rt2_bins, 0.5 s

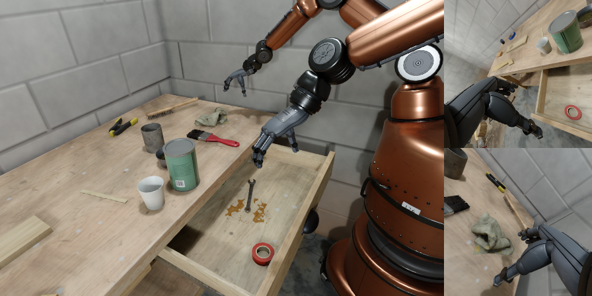R 421 -661 297, 12 -4 -99, 63 -77 11, 81, tips 13 -10 103, 18 89 104, 3 90 105, -11 90 102. L 560 -40 383, 0 0 -100, -100 0 0, 81, tips 13 10 103, 18 -89 104, 3 -89 105, -11 -90 102. Camera 809 395 718, -24 -81 -53, -94 32 -7

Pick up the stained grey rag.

0 146 138 104 136 147 124 0 128 128 128 128 128 128 128 128 128 128 128 128 128 128 128 128 128 128 0 128 128 128 128 128 128 128 128 128 128 128 128
